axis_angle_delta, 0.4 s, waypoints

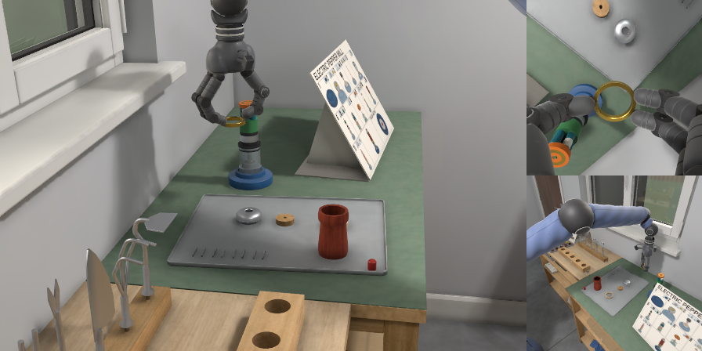R 433 -1037 200, 1 0 -100, 100 -1 1, 45, tips 0 -35 159, 15 32 160, -15 33 161. Base. Camera 1051 274 647, -43 -82 -37, -88 48 -3

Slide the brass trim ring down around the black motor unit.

position: -8.2 -8.8 3.4; rotation: -0.74 0.64 0.20 0.6; gripper: 3.1; thumb: 0.0 0.4 -0.2; index: 0.0 -0.4 -0.1; middle: 0.0 -0.4 -0.1
base: 0.0 0.0 0.0
